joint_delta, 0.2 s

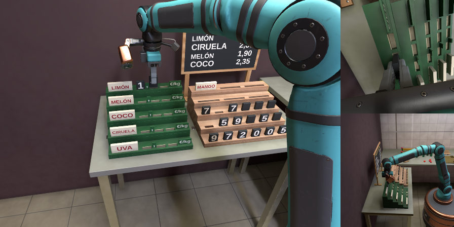R joints -46 15 87 0 79 -69, 576 535 147, -1 -1 -100, -91 -42 1, 10. Camera -169 280 526, 80 20 -57, 25 -97 2

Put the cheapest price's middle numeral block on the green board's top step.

R500501505500494500490
